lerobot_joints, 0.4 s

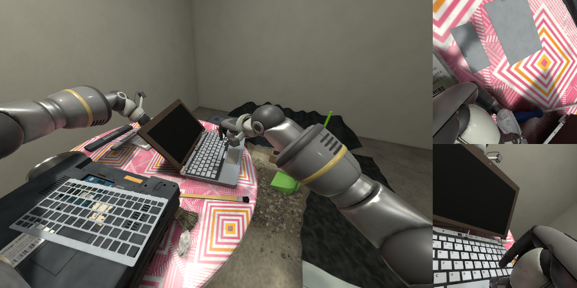R joints 117 8 -62 86 52 -56 11, 795 175 84, 15 25 -96, 52 81 29, 7, tips 13 25 105, 13 53 106, 6 37 62, -8 34 55, -18 33 50. L joints -45 112 87 60 135 -70 78, 798 422 61, 24 -95 -22, -16 -26 95, 7, tips 13 -25 104, 13 -50 105, 5 -38 52, -9 -36 47, -18 -35 43. Torso joints 6. Camera 412 35 387, 72 32 -61, 40 -91 0
{"right_j1.pos": 116.8, "right_j2.pos": 7.6, "right_j3.pos": -62.3, "right_j4.pos": 85.8, "right_j5.pos": 51.8, "right_j6.pos": -56.2, "right_j7.pos": 10.5, "right_grip.pos": 9, "right_thumb_x.pos": 12.7, "right_thumb_y.pos": 25.2, "right_thumb_z.pos": 104.6, "right_index_x.pos": 12.9, "right_index_y.pos": 53.1, "right_index_z.pos": 105.7, "right_middle_x.pos": 5.6, "right_middle_y.pos": 36.8, "right_middle_z.pos": 61.9, "right_ring_x.pos": -8.4, "right_ring_y.pos": 34.2, "right_ring_z.pos": 55.2, "right_little_x.pos": -18.1, "right_little_y.pos": 33.1, "right_little_z.pos": 50.2, "left_j1.pos": -45.4, "left_j2.pos": 112.2, "left_j3.pos": 86.9, "left_j4.pos": 60.5, "left_j5.pos": 134.8, "left_j6.pos": -69.8, "left_j7.pos": 77.7, "left_grip.pos": 9, "left_thumb_x.pos": 13.1, "left_thumb_y.pos": -24.7, "left_thumb_z.pos": 104.3, "left_index_x.pos": 13.0, "left_index_y.pos": -50.4, "left_index_z.pos": 105.3, "left_middle_x.pos": 5.5, "left_middle_y.pos": -38.4, "left_middle_z.pos": 52.2, "left_ring_x.pos": -8.7, "left_ring_y.pos": -36.1, "left_ring_z.pos": 47.2, "left_little_x.pos": -18.3, "left_little_y.pos": -34.7, "left_little_z.pos": 42.9, "t1.pos": 5.6}

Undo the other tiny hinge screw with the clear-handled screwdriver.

{"right_j1.pos": 116.8, "right_j2.pos": 7.6, "right_j3.pos": -62.2, "right_j4.pos": 85.8, "right_j5.pos": 51.8, "right_j6.pos": -56.2, "right_j7.pos": 10.5, "right_grip.pos": 9, "right_thumb_x.pos": 13.0, "right_thumb_y.pos": 25.8, "right_thumb_z.pos": 104.2, "right_index_x.pos": 12.7, "right_index_y.pos": 53.3, "right_index_z.pos": 105.8, "right_middle_x.pos": 5.6, "right_middle_y.pos": 36.7, "right_middle_z.pos": 61.9, "right_ring_x.pos": -8.4, "right_ring_y.pos": 34.2, "right_ring_z.pos": 55.2, "right_little_x.pos": -17.9, "right_little_y.pos": 33.2, "right_little_z.pos": 50.2, "left_j1.pos": -47.4, "left_j2.pos": 110.8, "left_j3.pos": 89.9, "left_j4.pos": 62.8, "left_j5.pos": 133.2, "left_j6.pos": -69.7, "left_j7.pos": 78.9, "left_grip.pos": 0, "left_thumb_x.pos": 15.8, "left_thumb_y.pos": -49.5, "left_thumb_z.pos": 94.3, "left_index_x.pos": 18.0, "left_index_y.pos": -26.6, "left_index_z.pos": 93.5, "left_middle_x.pos": 5.4, "left_middle_y.pos": -38.3, "left_middle_z.pos": 52.3, "left_ring_x.pos": -9.0, "left_ring_y.pos": -35.5, "left_ring_z.pos": 46.9, "left_little_x.pos": -17.8, "left_little_y.pos": -34.0, "left_little_z.pos": 43.8, "t1.pos": 5.7}
